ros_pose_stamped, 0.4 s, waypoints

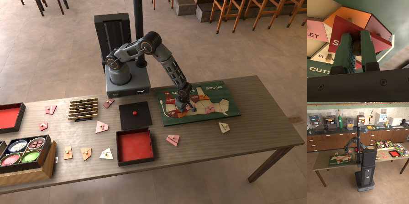R 354 372 78, 0 -1 -100, 60 -80 1, 13. Base. Camera 1135 42 1148, -63 11 -77, 18 98 0
pose: {position: {x: 0.3542, y: 0.3722, z: 0.0775}, orientation: {x: 0.949, y: 0.314, z: -0.001, w: 0.004}}
gripper: {position: 0.0125}
base: {forward: 0.0000, left: 0.0000, turn_left: 0.000}

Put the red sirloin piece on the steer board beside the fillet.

pose: {position: {x: 0.3534, y: 0.4534, z: 0.0504}, orientation: {x: 0.943, y: 0.334, z: 0.000, w: 0.002}}
gripper: {position: 0.0000}
